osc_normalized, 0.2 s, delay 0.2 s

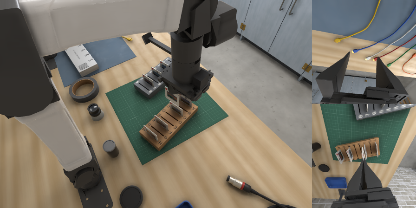R 353 -252 947, 1 0 -100, 95 30 2, 1. L 397 295 926, -1 2 -100, 1 100 2, 75. Camera 190 -535 1340, 22 55 -81, 87 -48 -9

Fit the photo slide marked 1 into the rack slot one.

[0.148, 0.216, -0.003, 0.018, 0.013, -0.017, 1.00, 0.000, 0.000, 0.000, 0.000, 0.000, 0.000, -1.00]
